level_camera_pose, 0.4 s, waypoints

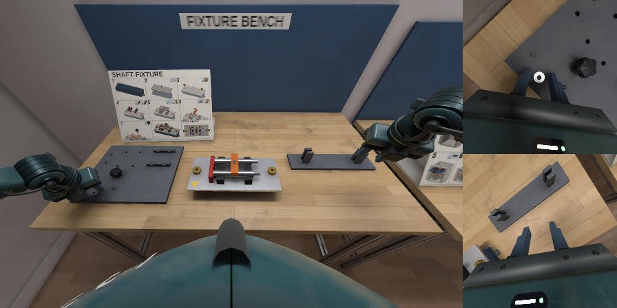R 398 336 321, 17 91 37, 92 -1 -40, 38. L -466 471 288, -23 91 33, 82 0 57, 37. Base. Head 0 46. Camera 489, 0 72 70, 100 0 0
R600584330517591537592499460038 L384618322477591533582500557037 B500500500 E500500

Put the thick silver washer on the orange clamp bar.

R599584330 L384618322478592534583500556000
